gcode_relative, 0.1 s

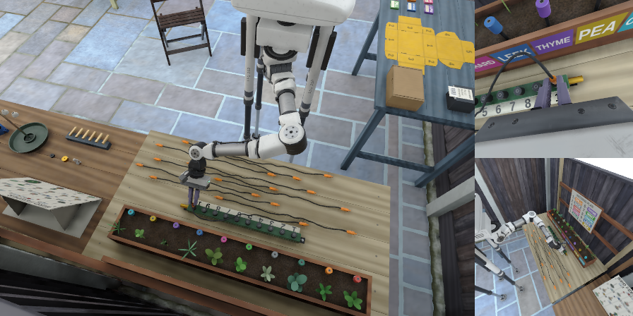R 806 -206 84, 66 1 -75, -1 -100 -3, 12. Base. Camera 1146 114 1151, -48 -16 -86, -29 96 -2

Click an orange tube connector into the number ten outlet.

G91 G1 X0.0 Y0.1 Z-2.3 A0.0 B0.0 C0.0 S0.1
